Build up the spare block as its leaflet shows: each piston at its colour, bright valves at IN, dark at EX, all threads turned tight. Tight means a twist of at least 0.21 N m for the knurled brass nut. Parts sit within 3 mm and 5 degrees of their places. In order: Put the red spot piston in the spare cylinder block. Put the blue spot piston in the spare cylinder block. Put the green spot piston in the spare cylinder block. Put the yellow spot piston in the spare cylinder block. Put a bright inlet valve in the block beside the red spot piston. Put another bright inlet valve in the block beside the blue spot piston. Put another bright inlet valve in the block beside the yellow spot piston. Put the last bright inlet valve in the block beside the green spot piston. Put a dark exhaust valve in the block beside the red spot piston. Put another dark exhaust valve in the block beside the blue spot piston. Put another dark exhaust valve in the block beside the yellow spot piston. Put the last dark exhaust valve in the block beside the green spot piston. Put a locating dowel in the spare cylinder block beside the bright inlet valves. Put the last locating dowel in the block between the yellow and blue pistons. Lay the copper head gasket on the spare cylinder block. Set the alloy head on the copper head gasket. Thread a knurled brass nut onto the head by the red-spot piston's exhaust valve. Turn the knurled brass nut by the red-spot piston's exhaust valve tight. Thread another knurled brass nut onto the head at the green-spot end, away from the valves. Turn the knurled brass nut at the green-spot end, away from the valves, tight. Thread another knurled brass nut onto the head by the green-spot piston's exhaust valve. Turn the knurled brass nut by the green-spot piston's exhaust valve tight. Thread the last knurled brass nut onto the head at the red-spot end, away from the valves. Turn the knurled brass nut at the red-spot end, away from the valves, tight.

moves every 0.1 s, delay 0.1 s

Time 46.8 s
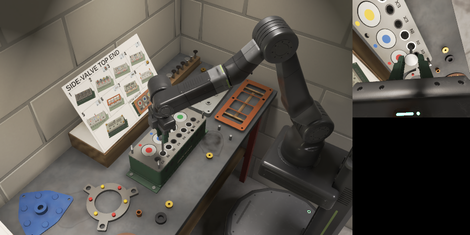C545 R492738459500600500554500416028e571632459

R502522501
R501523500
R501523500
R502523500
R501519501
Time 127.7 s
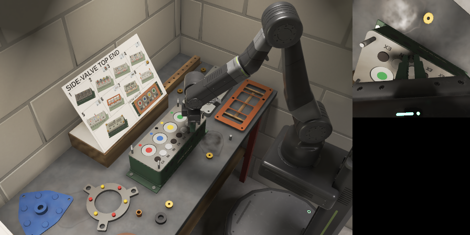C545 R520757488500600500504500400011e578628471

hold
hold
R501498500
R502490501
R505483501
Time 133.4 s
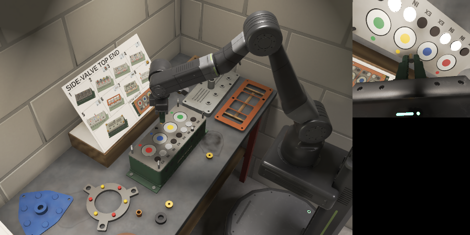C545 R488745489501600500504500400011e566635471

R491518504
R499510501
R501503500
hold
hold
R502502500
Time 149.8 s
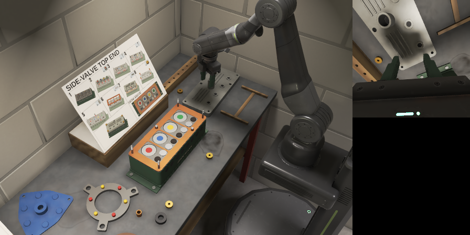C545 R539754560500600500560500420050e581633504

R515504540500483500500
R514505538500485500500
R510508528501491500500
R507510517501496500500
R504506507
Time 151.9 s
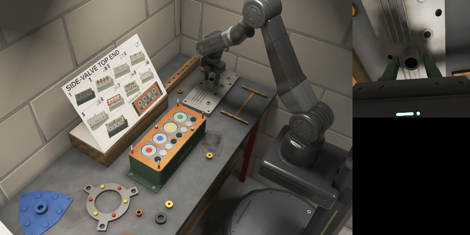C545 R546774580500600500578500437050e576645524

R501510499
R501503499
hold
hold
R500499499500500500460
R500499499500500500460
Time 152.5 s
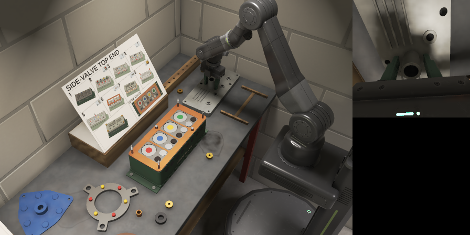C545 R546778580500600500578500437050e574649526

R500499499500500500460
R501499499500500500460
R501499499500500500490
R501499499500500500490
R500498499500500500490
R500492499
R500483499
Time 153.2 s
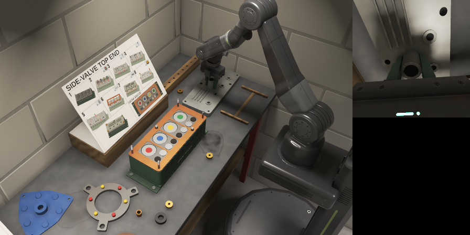C545 R546778580500600500578500437034e574649526

R500469500
R500458499
R499444496
R496439492
R493440487
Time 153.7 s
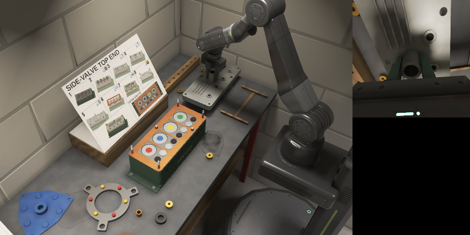C545 R546763579500600499578500437034e580641520

R490446480
R485452472
R481458465500501500500
R478467458
R477476455
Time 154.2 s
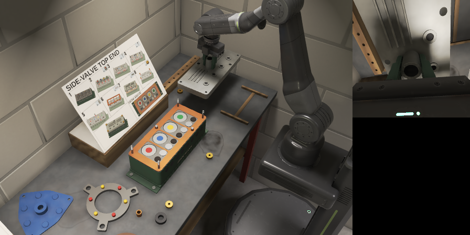C545 R539738567500600500577500436034e587630504

R476484452
R475489452
R475494451500500500500
R474496451
R475496451
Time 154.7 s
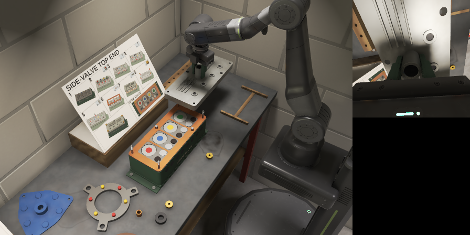C545 R526732541500600500576500435034e588626490

R475496451
R475497452
R474497452499500500500
R474497452
R475496452
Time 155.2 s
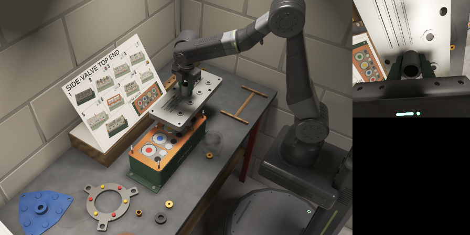C545 R512733514500600500576500435034e583626480

R476496452500500500500
R477497455
R480498461
R484499469
R490502480
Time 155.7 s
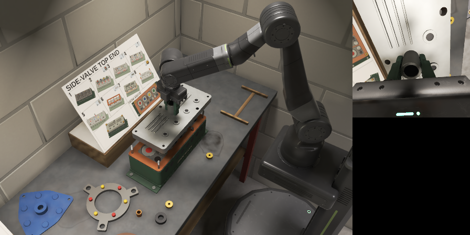C545 R499735489500600501576500434034e577629471

R495502489
R499499496
hold
R501494500
hold
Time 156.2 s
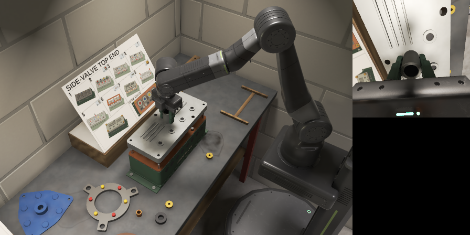C545 R495738483500600500576500435034e574630469

hold
hold
R502493501
R503493502
hold
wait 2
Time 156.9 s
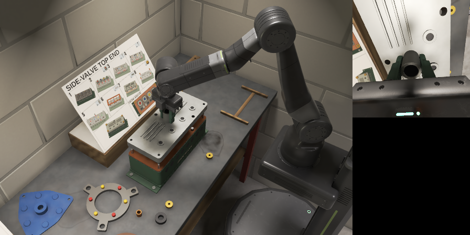C545 R495738484500600500576500435034e574630469

R502497499
R502500499499501500500
R501502500
R501501501500500500500
R501502501
R501502500
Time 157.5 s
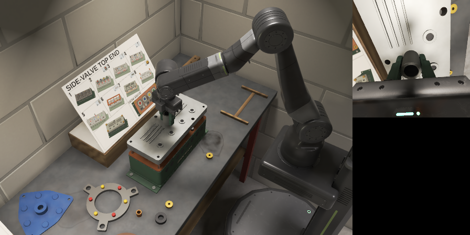C545 R495741483500600500575500434034e572631469

R501503501
R501502501
R502499500
R502497500
R503498499
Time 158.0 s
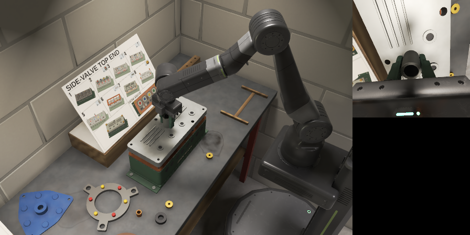C545 R495745483500600500575500434034e570632469

R503495499
R502497500
R501501500
R501504500
R502503500
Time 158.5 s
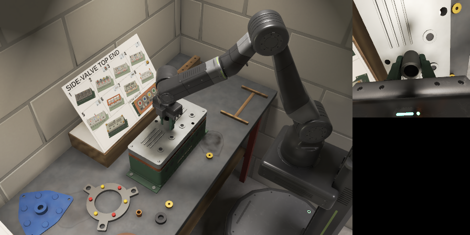C545 R495748483500600500575500434034e569633469

R502499500
hold
R502494501
hold
R502499500500500500516
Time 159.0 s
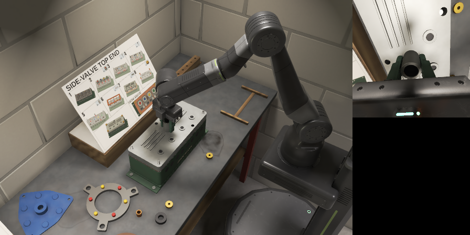C545 R495750483500600500576500434034e568634469

hold
hold
hold
R501499501
R501490501
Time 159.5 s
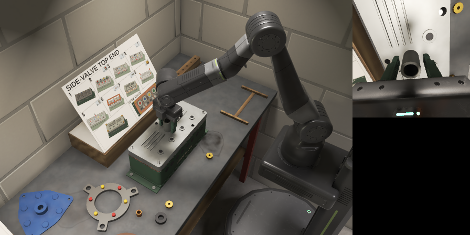C545 R496750483500600500575500434050e567634469

R502479500
R502468497
R502464491500498501500
R502471476500495500500
R503481461500493500500
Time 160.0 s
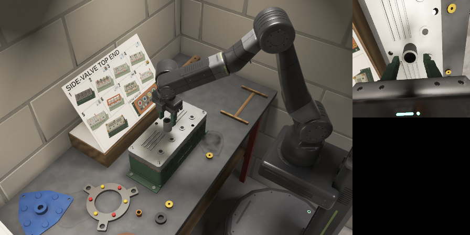C545 R496738482499600500576500435050e574630468

R503492451500491500500
R504499447500490500500
R503505446500490500500
R503508446500490500500
R503512448499490500500
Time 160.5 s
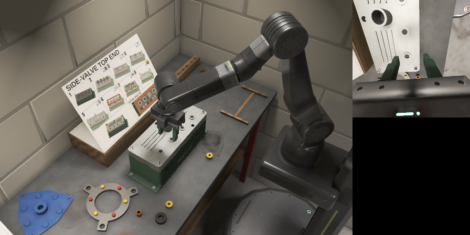C545 R497734455500600501586501449050e577629458

R503517450499489500500
R503525454499489500500
R503532458499490500500
R503540465500490500500
R502545473500490500500
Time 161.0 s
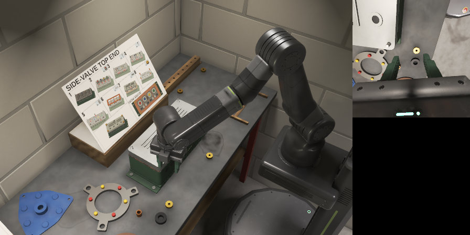C545 R498746428500600500594500467050e572634445

R501548482499490500500
R501547489499491500500
R501537495
R501524498500498501500
R501511500
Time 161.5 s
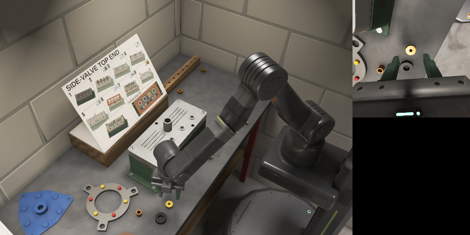C545 R498771419501600500598500483050e561646435

R501503500
hold
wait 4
R500499501
hold
hold
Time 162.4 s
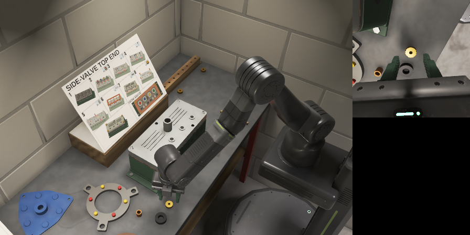C545 R498774419500600500599500483050e560647434

hold
R501505500500500500494
R501512500
R501517501
R501519501
R501517501
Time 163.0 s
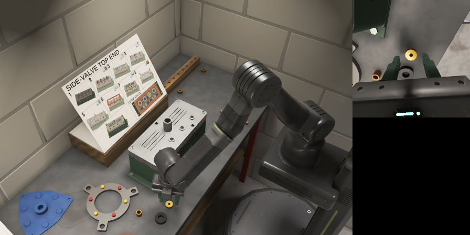C545 R498779419500600500599500483044e558650433

R501513500
R501506500
hold
hold
R501499501500500500460
R501499501500500500460
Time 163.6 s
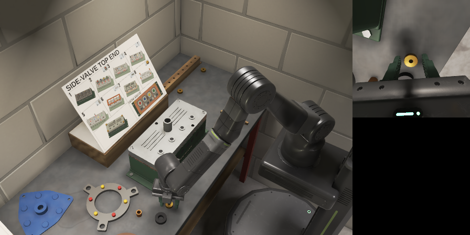C545 R498785419500600500599500483044e555654431

R501499500500500500460
hold
hold
R500500501499500500473
R500498501
R501490501500499500500
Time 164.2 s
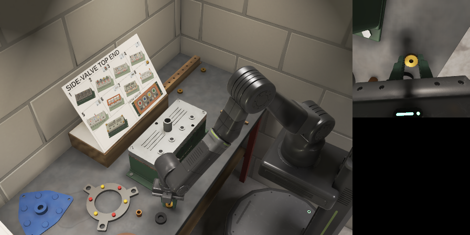C545 R498785419500600500599500483027e555654431

R501479500500497500500
R501466501500491500500
R500457503500486500500
R499453505500483500500
R498453507500482500500
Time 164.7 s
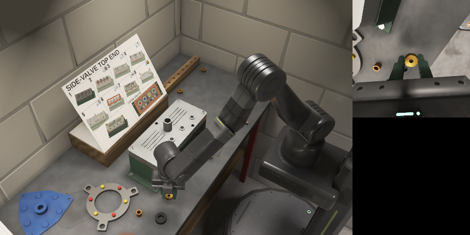C545 R498769419500600500600500499027e561646435

R496454511500482500500
R494456516500482500500
R491462524500482500500
R488469531501482500500
R487480535501484500500
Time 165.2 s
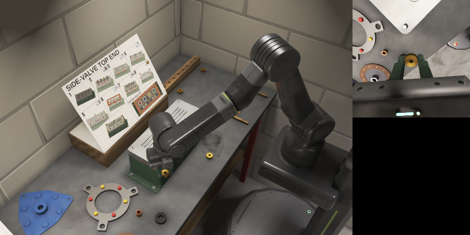C545 R494746429500600500594500534027e570636444

R487490534500486500500
R491502524500490500500
R495509513500495500500
R499507505
R501502502
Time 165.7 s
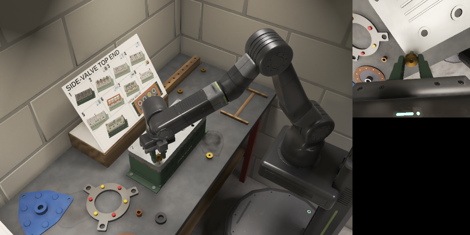C545 R488745441501600500586500551027e567637450

hold
hold
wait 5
R502505500
R502510500
R501510500
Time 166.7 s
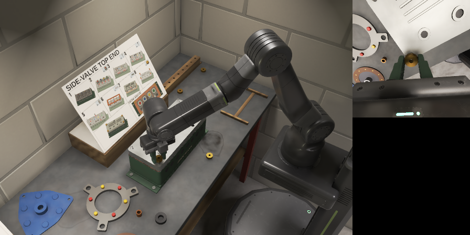C545 R489747441500600500586500551027e566637450

R501508500500503500500
R501504500500521500500
R502501500500541500500
R502501500500550500500
R502501500500552500500
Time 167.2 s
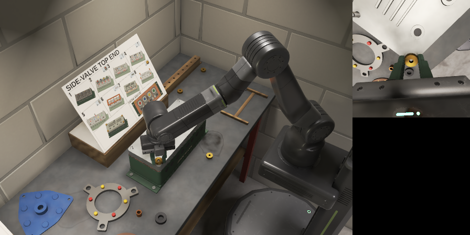C545 R489749441500600500599500512027e565638450

R502501500500552500500
R502501500500552500500
R502501500500552500500
R502501500500553500500
R502501500500553500500
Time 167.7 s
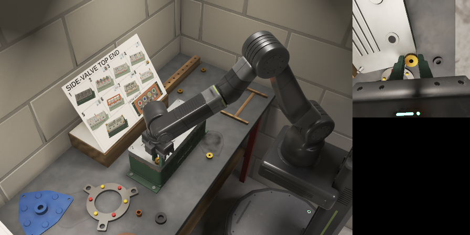C545 R488749441500600500565500424027e565638450

R502501500500552500500
R502501500500552500500
R502501500500552500500
R502501500500552500500
R502500500500552500500
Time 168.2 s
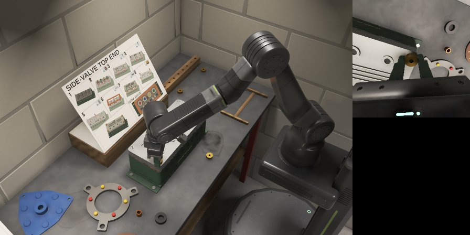C545 R488749441500600500473500404027e565638450

R502500500500552500500
R502500500500552500500
R502500500500552500500
R502500499500552500500
R502500499500552500500
